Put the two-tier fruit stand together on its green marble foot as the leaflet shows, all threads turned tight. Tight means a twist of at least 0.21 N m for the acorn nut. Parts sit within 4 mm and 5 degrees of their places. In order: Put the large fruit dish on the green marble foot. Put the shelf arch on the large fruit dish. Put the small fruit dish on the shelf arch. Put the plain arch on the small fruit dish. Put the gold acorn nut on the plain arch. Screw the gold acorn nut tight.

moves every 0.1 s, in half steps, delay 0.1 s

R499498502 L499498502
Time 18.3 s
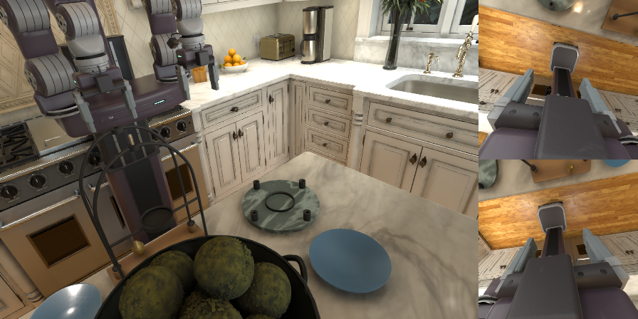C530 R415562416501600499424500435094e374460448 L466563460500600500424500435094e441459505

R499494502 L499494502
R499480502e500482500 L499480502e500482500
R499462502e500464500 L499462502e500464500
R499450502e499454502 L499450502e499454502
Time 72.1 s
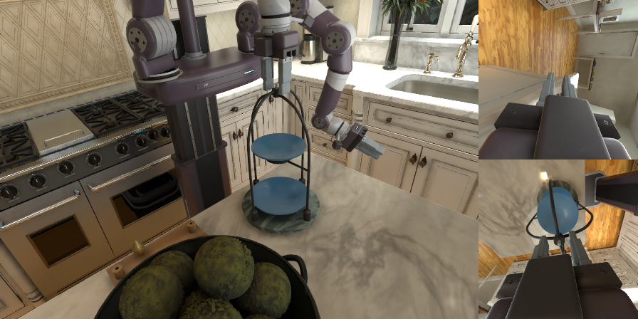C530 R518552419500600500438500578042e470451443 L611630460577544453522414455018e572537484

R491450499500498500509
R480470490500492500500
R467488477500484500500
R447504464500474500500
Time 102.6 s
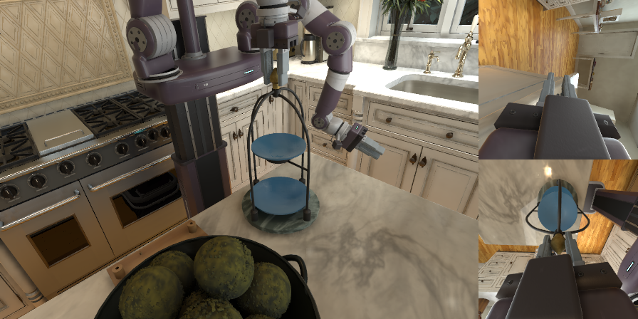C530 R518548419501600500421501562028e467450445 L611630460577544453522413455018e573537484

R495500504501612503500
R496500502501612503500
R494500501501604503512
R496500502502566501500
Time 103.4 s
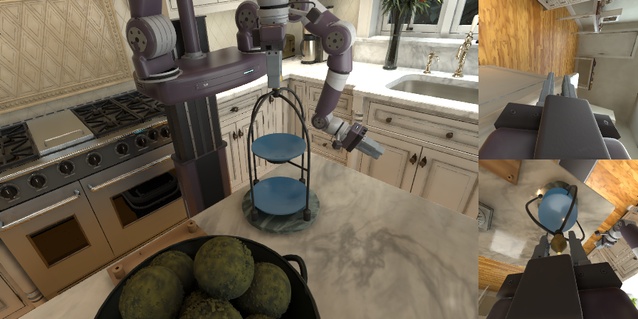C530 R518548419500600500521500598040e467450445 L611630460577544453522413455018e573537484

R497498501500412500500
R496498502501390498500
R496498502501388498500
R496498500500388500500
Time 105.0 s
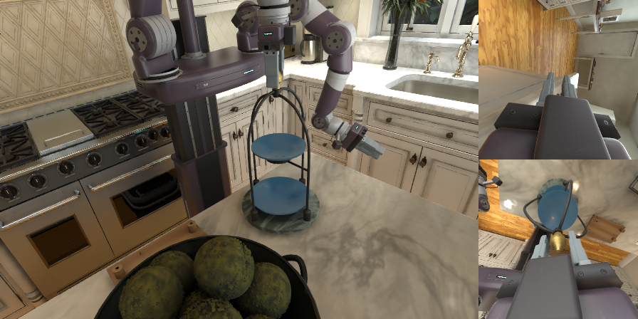C530 R518548419500600500475500403040e467450445 L611630460577544453522413455018e573537484

R496500502501388498500
R497500501501388498500
R496498500500390500500
R497498501500388500500
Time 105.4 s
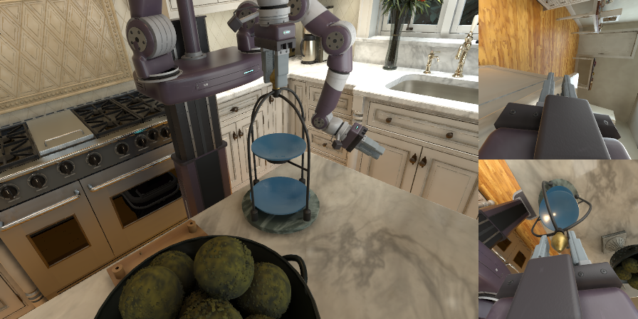C530 R518548419500600501554500416040e467450445 L611630460577544453522413455018e573537484

R497498501501388498500
R497498501501388498500
R497498501499388497500
R497498501499386497500
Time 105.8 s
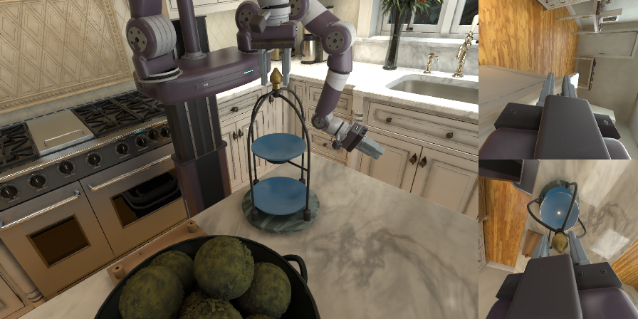C530 R518548419500600500598500482040e467450445 L611630460577544453522413455018e573537484

R494498501500388500500
R496500500500388500500
R497500501501396498500
R497498501501434498500
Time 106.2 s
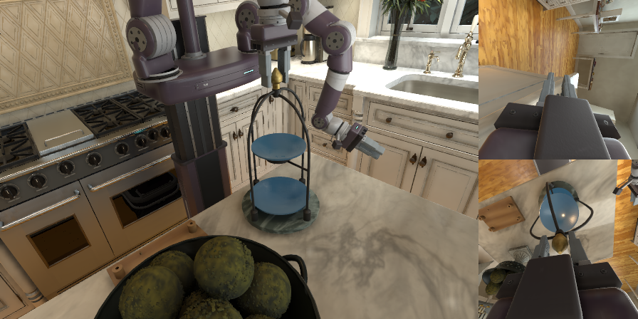C530 R517548419500600500580500559040e467450445 L611630460577544453522413455018e573537484

hold
R497498501500496500500
R497498501500500500460
hold
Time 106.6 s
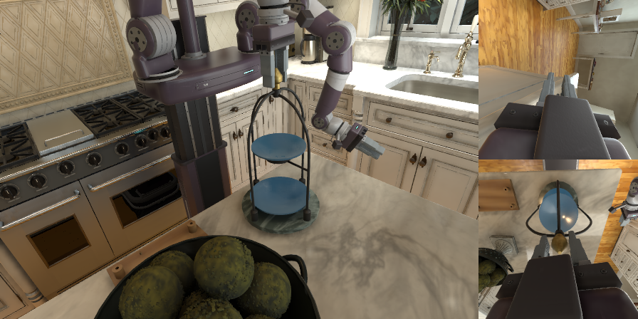C530 R518548419500600500567500575040e467450445 L611630460577544453522413455018e573537484

hold
hold
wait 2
R496500500500546500500
R496500500500592500500
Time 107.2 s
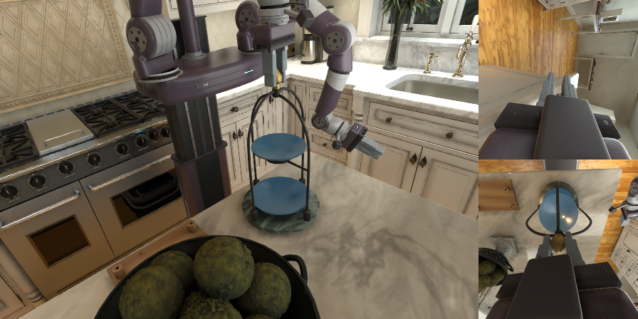C530 R518548419500600500567500574029e467451445 L611630460577544453522413455018e573537484

R496500500497612501500
R496500500499612502500
R496500500499612502500
R494500501499612502500
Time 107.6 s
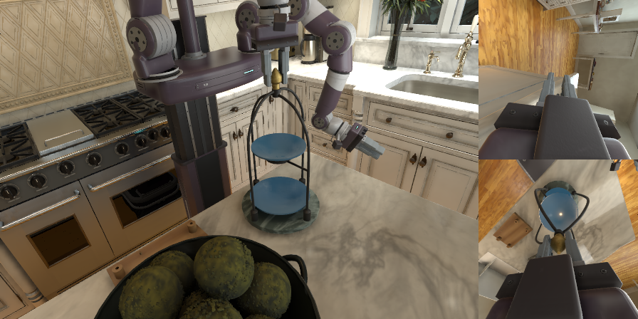C530 R518548419501600500598499520029e467450445 L611630460577544453522413455018e573537484

R494500501499614502500
R494500501499612502500
R494500501501612503500
R493500503501612503500
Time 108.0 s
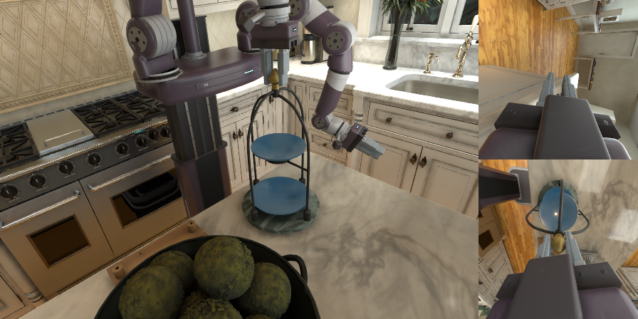C530 R518548419501600500575499434029e467450445 L611630460577544453522414455018e573537484

R493500503501612503500
R493500503501612503500
R493500503501612503500
R493500503501612503500
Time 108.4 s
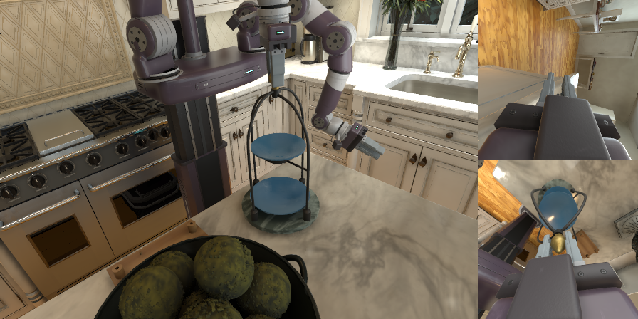C530 R518548419501600500503500400029e467450445 L611630460577544453522413455018e573537484

R494502501500612500500
R494502501500612500500
R493502503499614502500
R493502503499614502500
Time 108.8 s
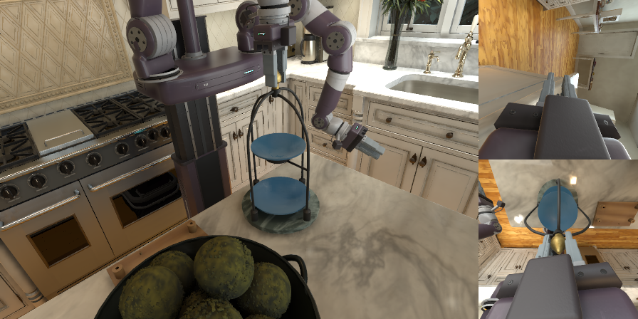C530 R518548419501600500429501430028e467450445 L611630460577544453522413455018e573537484

R493502503499612502500
R493502503499612502500
R493502503501612503500
R493502503501612503500
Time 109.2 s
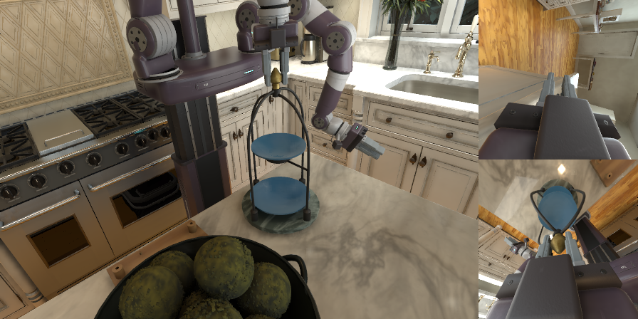C530 R518548419501600500400501495028e467450445 L611630460577544453522413455018e573537484

R493502503501612503500
R493500503501612503500
R493500503501612503500
R495500504501612503500
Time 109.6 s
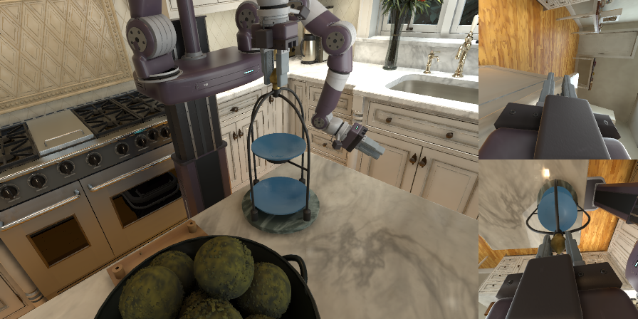C530 R518548419501600500435501576029e467450445 L611630460577544453522413455018e573537484

R496500502501612503500
R496500502501604503512
R494500501500568500500
R497500501500526500500
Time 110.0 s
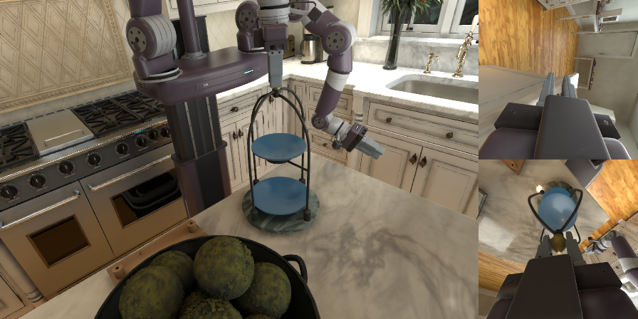C530 R518548419500600500510500599041e467451445 L611630460577544453522413455018e573537484

R497498501
R497498501500492500500
R497498501500452500500
R497498501500412500500
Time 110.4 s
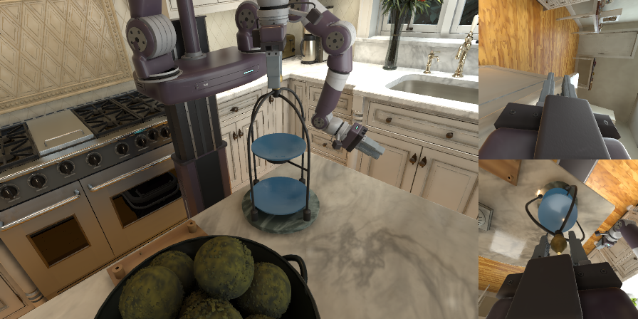C530 R517548419500600500520500598040e467451445 L611630460577544453522413455018e573537484

R497498501501390498500
R496498502501388498500
R496500502501388498500
R497500501500388500500
